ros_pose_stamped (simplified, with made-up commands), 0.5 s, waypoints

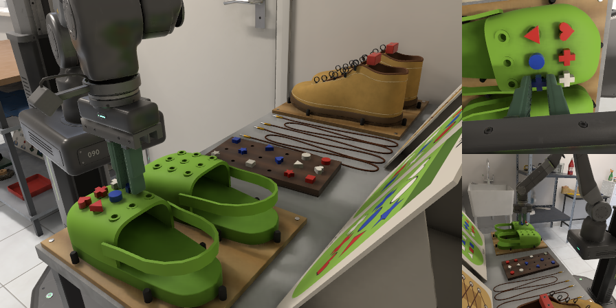R 487 -150 94, 1 0 -100, -99 -14 -1, 18. Camera 926 -365 365, -65 61 -45, 70 72 -4
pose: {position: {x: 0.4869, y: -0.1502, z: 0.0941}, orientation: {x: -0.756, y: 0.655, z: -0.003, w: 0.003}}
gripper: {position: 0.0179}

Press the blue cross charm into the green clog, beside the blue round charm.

pose: {position: {x: 0.4881, y: -0.1507, z: 0.0973}, orientation: {x: -0.756, y: 0.655, z: 0.000, w: -0.001}}
gripper: {position: 0.0004}
